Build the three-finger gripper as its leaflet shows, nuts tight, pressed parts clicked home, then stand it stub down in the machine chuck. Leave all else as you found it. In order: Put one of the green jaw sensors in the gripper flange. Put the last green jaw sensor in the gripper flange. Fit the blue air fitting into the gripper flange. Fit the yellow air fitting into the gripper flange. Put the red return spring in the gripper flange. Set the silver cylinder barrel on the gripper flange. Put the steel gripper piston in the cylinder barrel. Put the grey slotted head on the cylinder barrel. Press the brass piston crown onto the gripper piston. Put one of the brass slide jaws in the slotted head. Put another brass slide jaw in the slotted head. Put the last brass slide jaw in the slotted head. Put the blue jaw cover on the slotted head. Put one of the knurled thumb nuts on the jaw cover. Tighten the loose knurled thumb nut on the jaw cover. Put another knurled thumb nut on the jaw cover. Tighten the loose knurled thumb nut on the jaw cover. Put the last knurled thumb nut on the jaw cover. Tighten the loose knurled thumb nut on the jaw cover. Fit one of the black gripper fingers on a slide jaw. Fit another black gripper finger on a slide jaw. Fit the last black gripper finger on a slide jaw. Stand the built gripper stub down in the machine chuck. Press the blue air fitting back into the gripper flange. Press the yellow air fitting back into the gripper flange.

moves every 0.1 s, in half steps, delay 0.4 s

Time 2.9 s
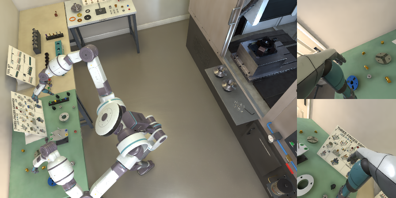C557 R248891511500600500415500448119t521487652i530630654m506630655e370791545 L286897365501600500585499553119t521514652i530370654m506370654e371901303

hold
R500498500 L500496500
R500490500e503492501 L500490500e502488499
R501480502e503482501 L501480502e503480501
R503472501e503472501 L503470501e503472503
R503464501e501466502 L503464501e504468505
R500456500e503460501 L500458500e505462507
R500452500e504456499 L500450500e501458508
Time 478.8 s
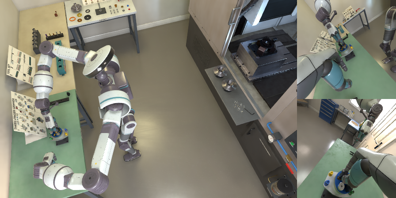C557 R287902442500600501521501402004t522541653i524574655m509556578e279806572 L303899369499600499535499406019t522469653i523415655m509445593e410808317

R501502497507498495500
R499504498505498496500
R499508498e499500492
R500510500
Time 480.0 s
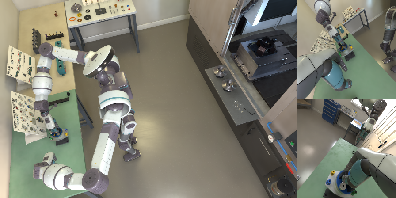C557 R287905442503600504524504403004t522541653i524574655m509556578e279808569 L303899369499600499535499406019t522469653i523415655m509445593e410808317

R500508500
R500508500
hold
hold
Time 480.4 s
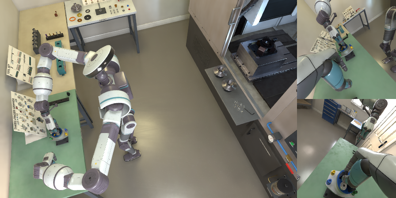C557 R287907442503600504524504403004t522541653i524574654m509556578e278809569 L303899369499600499535499406019t522469653i523415655m509445593e410808317

hold
R500500500 L497490499501500502500
hold
hold
hold
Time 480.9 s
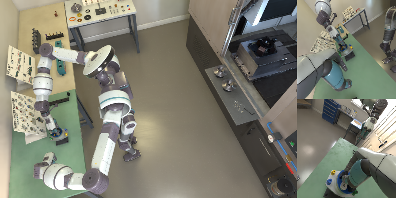C557 R287907442503600504524503403004t522540653i524574654m509556578e278809569 L303900369499600499535499406019t522469653i523415655m509445593e410808317

R500500500 L500490500498500501500
hold
hold
L500502500
Rt501506499i501495499
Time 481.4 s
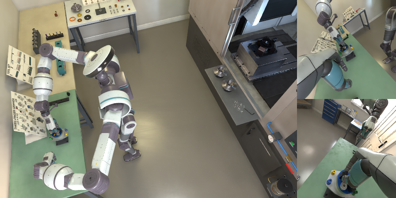C557 R287907442503600504524504403004t522540653i524574654m509556578e278809569 L303898369498600499535500406019t522469653i523415655m509445593e411808317

Rt500502500i500498500
Rt500499500i500501500
hold
Rt500499500
Ri500501500
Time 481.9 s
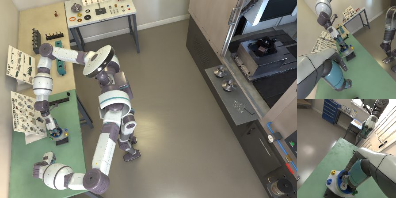C557 R287907442503600504524504403004t522540653i524574654m509556578e278809569 L303897369498600498535499406019t522469653i523415655m509445593e411807317

Rt500497500i499504500
hold
Ri500502500
Ri500501500m500500502
R500496500i500501500m500499507
R498478501i500502500m500498509
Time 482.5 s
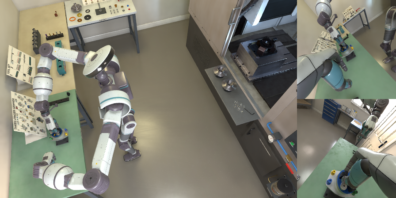C557 R287907442503600504524504403009t522537653i523577655m509556578e278809569 L303897369498600499535499406019t522469653i523415655m509445593e411807317

R497462510t500499500m500499505
R492454540500504500500m500500503
R490460571500506500500m500500503e526476576 L500500500
R485486592500508500500e534488590
R483516602500510500500m500500503e540506594
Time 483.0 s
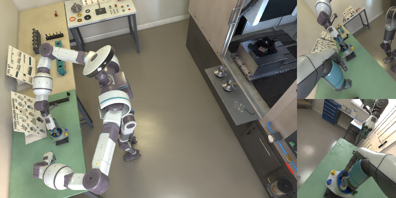C557 R287905442503600504524504403011t522536653i523580655m509554584e279808569 L303897369498600499535499406019t522469653i523415655m509445593e411807317

R481532603500512500500m500500503e545518596
R480534601500514500500e548518593
R483534602500512500500m500500503e553518589
R483534602500512500500e556518585
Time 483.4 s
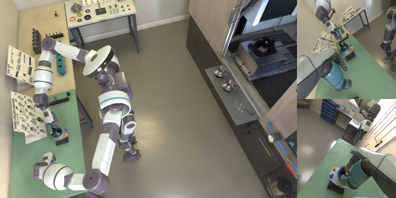C557 R285898455502600504520503402012t522535653i523581655m509554588e284804583 L303897368498600499535499406019t522469653i523415655m509445593e411808316

R483532602500512500500e559518582
R483534602500512500500e561520577
R483534602501512502500e564518573
R482532600501512502500e566516568
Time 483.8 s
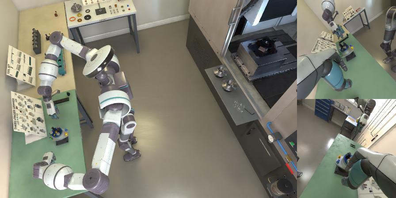C557 R281905476503600503511502401012t522535653i523581655m509554592e294808603 L303897369498600499535499406019t522469653i523415655m509445593e411808317

R483534602500512500500e567516564
R481532603501512502500e567514559
R483534602501512502500e567514553
R483534602500512500500e564514547
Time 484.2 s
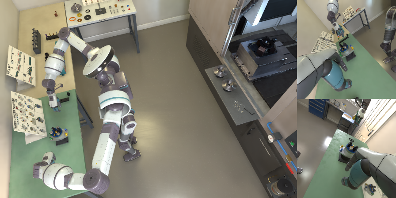C557 R277911498502600502502502400012t522535653i523581655m509554593e308812620 L303897369498600499535499406019t522469653i523415655m509445593e411807317

R480532601500512500500e563510544
R483536602501512502500e561512538
R482532600501512502500e560508536
R484532599501512502500e553506530
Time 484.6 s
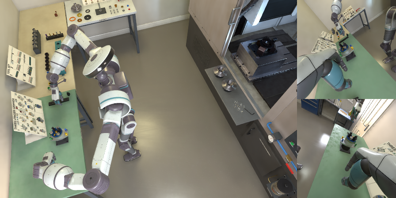C557 R274918516502600501494501400012t522535653i523581655m509554593e322816633 L303897369498600499535499406019t522469653i523415655m509445593e411808316

R486530588500512500500
R486522572500510500500
R489514552501506502500
R494512535501504502500
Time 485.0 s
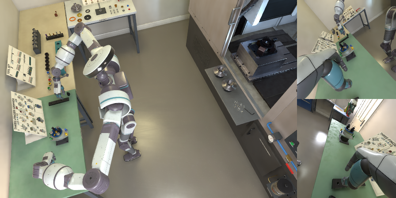C557 R270925540501600500484500401012t522535653i523581655m509554593e335818642 L303897369498600499535499406019t522469653i523415655m509445593e411807317

R497506519
hold
hold
hold
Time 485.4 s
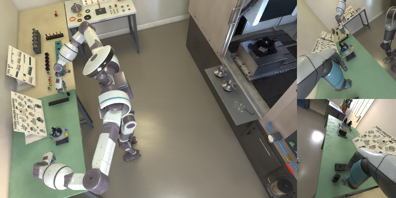C557 R267930556500600499478499403012t522535653i523581655m509554593e343819645 L303897369498600498535499406019t522469653i523415655m509445593e411808316

hold
R510506494t500497500i499503500
R520512490502502499500t500496500i499504500
R523518488
R520520490500502500500t500498500
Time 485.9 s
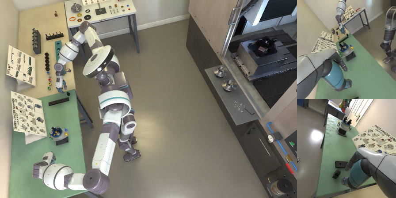C557 R267931558500600500477500403012t522535653i523581655m509554593e344819646 L303897369498600499535499406019t522469653i523415655m509445593e411808316

R516522491
R509522494
R504518499
R500512500
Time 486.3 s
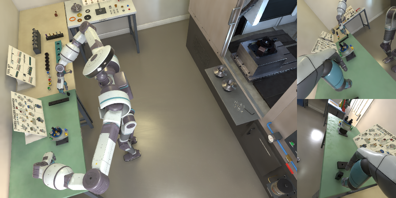C557 R270933557500600500476501403017t521532653i523584655m509554593e344820646 L303897369498600499535499406019t522469653i523415655m509445593e411808317

R499506498
hold
R500500500
hold
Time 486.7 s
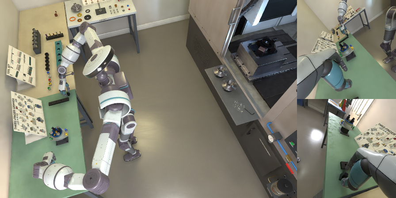C557 R272937555500600500475500403018t521531653i523585655m509554593e343821645 L303897369498600499535499406019t522469653i523415655m509445593e411808316

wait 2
Rt500504500i500497500
Rt500505500i500496500
Rt500505500i501496500
Rt500504500i501496500
Rt500504500i501496500
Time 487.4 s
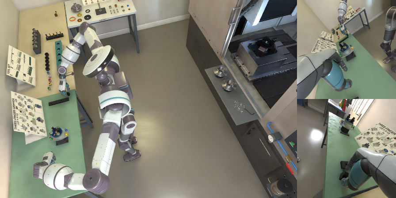C557 R272938555500600500475500403018t521531653i523585655m509554593e342821645 L303897369498600499535499406019t522469653i523415655m509445593e411808316

Rt500504500i500496500
Rt500504500i500496500
Rt500504500i500496500
Rt500499500i500498500
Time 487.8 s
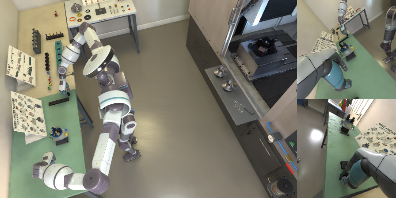C557 R272938555500600500475500403010t522537653i524580655m509554593e342821645 L303897369498600499535499406019t522469653i523415655m509445593e411808316

Rt500503499i500497499m500501499
Rt500506498i501495498m500500497
Rm500499496
R500498500t500506499m500500496
R500496500m500500496
R500486500i500497499m500500496
